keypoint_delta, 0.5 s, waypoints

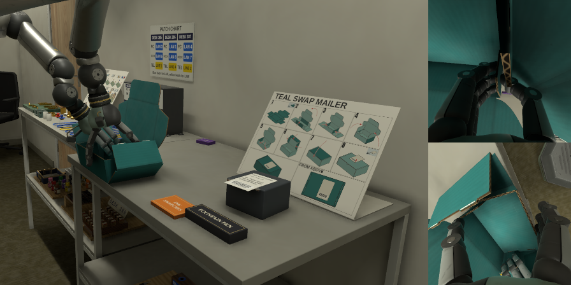R -284 288 1063, 23 97 7, -95 24 -21, 126, tips 0 -76 145, 23 74 146, 0 74 146, -23 75 146. L -344 319 1252, 53 79 31, -56 5 83, 0, tips 0 8 143, 23 -9 147, 0 -6 147, -23 -5 145. Base. Camera 367, 1 22 97, 100 -4 0

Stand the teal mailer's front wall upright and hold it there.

R501500503502500496502500500t500500500i500500500m500500500r500496502 L501508502497503499497503499t500473483i500518492m500518491r500513494 B500500500
